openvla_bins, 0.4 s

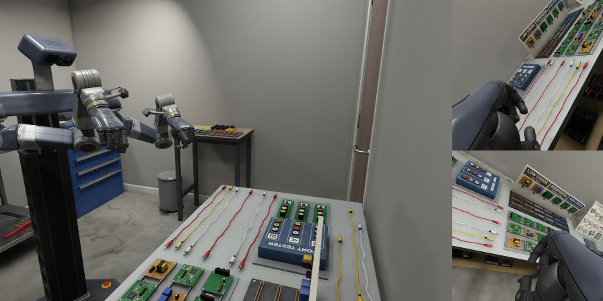R -321 11 866, 0 97 26, 74 17 -65, 8, tips 17 29 105, 18 61 105, 6 44 73, -10 40 65, -22 39 59. L -171 -1 1159, 15 99 6, -60 4 80, 11, tips 17 -28 106, 18 -64 106, 6 -43 73, -10 -40 65, -21 -39 59. Base. Camera 508, 0 -97 -26

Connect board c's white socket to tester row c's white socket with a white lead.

128 128 128 128 128 128 0 129 134 126 129 124 127 128 128 128 128 128 127 129 128 127 128 128 128 128 128 128 0 129 119 125 129 134 125 128 128 127 128 128 127 129 128 127 128 128 128
